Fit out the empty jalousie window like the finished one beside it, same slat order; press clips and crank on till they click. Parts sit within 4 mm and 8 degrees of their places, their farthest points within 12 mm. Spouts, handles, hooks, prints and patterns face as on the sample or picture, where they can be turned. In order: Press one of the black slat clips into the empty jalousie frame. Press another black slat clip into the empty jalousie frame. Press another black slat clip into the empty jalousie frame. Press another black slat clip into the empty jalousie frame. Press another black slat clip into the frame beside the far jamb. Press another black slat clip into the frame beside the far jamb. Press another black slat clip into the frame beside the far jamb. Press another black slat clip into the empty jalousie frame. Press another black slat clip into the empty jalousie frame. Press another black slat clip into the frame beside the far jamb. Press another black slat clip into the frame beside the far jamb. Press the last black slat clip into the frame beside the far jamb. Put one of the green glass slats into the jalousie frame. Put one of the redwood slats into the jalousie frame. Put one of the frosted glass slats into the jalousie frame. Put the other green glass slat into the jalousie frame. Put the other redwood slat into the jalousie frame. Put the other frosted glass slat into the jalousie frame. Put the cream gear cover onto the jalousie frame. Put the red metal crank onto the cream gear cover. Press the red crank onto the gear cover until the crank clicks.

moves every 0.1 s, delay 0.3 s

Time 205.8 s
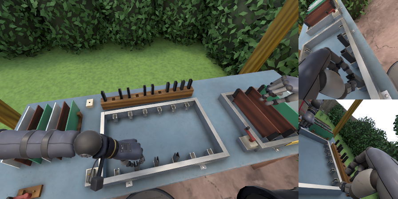C550 R611597331451587512416450521010t515529625i515564626m506544574r490540566l479539560e626589256 L485638286507599492403505475006t515468624i517438626m507455563r490457556l478458551e379576277

L483493537497471498500m500502504r500501504l501501505
L483497538498469498500t500501501m499500505
L484498536498469498500m499499504r500500502l500500503
L485499535498469498500
L485499534498469498500r500500502l500500502e503508501
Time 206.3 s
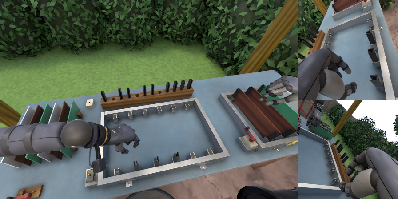C550 R611597331451587512416450521010t515529625i515564626m506544574r490540566l479539560e626589256 L479627299513599491421505439010t515471624i515435625m507458570r490459562l479461555e375574272

L485499532499469497500r500500502e505507503
L485499532500468497500m500500501
L485499531500468497500r500501501
L485498530500469497500r500501501
L485498530500469497500
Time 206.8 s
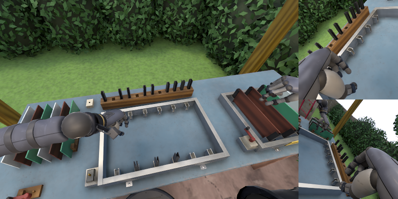C550 R611597331451587512416450521010t515529625i515564626m506544574r490540566l479539560e626589255 L471626318521598498469505405011t515471624i515435625m506457573r490459564l478461559e376579271

L485498530501469497500e515510514
L484499529501469497500e516507516
L484498529502469497500
L484498529502469498500
L483498529502469498500
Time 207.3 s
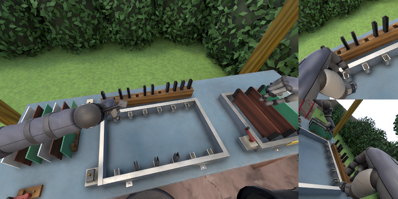C550 R611597331451587512416450521010t515529625i515564626m506544574r490540566l479539560e626589255 L462625336525596512529504404010t515471624i515435625m506457574r490460566l478461559e382585276

L483498529503469498500e523506517
L482498529503469498500e523503518
L480497529503469499500e525502518
L478497529503469499500e526501517
L477497530504469499500e526499517
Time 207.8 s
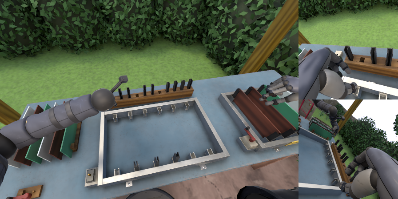C550 R611597331452587512416450521010t515529625i515564626m506544574r490540566l479539560e626589255 L453624353518594529578504438010t515471624i515435625m506457574r490460566l478461559e394589285

L474498529504470500500
L474500527503472500500
L481509520502477501500
L489518511502482501500
L495520504502489501500
